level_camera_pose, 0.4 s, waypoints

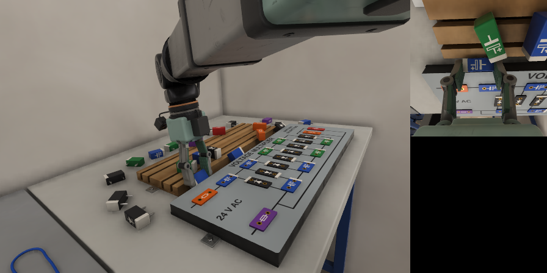R -36 227 456, 10 99 -9, 63 0 78, 45. Base. Camera 256, -3 30 95, 100 9 0
R491557364510599491563500578045 B500500500

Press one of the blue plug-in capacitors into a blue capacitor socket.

R491552364511599492564500577030
